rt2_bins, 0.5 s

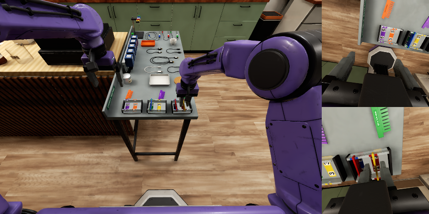R 557 -125 39, 0 -1 -100, 4 -100 1, 24. L 529 206 205, 0 0 -100, 0 -100 0, 94. Camera 126 -1 551, 62 -1 -78, -1 -100 0

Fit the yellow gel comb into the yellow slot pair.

0 128 127 129 128 128 128 255 128 128 128 128 128 128 0
